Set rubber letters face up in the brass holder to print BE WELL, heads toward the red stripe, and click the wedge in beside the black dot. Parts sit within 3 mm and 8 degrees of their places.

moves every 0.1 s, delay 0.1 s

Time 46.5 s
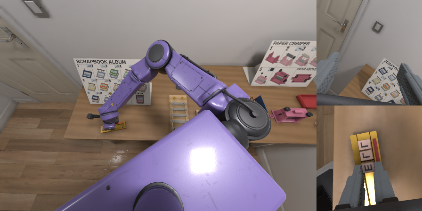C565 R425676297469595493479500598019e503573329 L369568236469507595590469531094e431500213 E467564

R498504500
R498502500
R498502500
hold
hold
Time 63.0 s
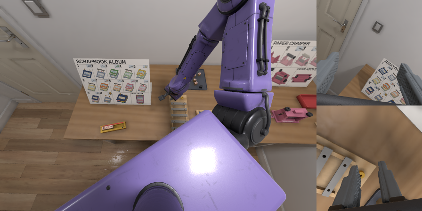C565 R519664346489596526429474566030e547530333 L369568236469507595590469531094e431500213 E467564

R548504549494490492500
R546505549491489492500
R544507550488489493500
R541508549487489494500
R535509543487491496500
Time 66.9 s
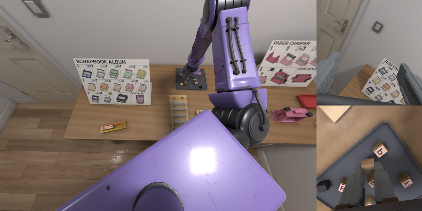C565 R549669379499600505415497552019e541540338 L369568236469507595590469531094e431500213 E467564

R459490451514510504500
R457492450512510506500
R456494451509510508500
R454495452506510509500
R452496454503510509500
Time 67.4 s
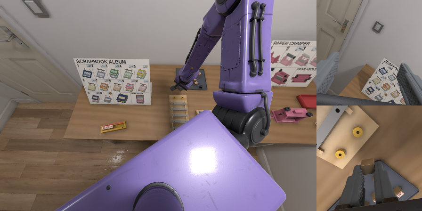C565 R532664358496597524424481562019e545529332 L369568236469507595590469531094e431500213 E467564

R450496454500509510500
R448497455497509510500
R447498455495509510500
R446499457494509509500
R445500459494509509500
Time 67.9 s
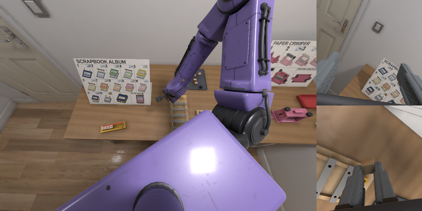C565 R511663339486596526437472572019e546531333 L369568236469507595590469531094e431500213 E467564

R443500460493509509500
R442501462493510509500
R441501464492510508500
R440502466492510507500
R439502468492509506500
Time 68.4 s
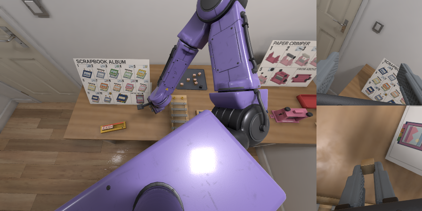C565 R488663322478596519451472583019e535538336 L369568236469507595590469531094e431500213 E467564

R439503470491509503500e458516494
R438504472491509500500
R438505474490510497500
R438506475491510494500
R438507477491510491500
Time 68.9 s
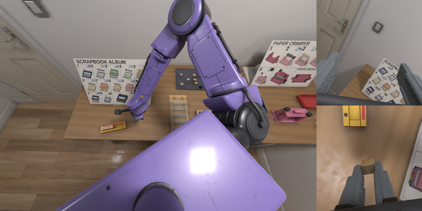C565 R462664309478597510464482592019e517546333 L369568236469507595590469531094e431500213 E467564

R440508479492510488500
R447509482493509488500
R457509485495507489500
R470510490497505492500
R481509494498503495500
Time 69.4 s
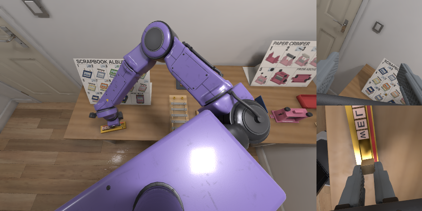C565 R439668300495600502476497597019e500558325 L369568236469507595590469531094e431500213 E467564

R491506498
hold
R500501500500500500500
hold
hold
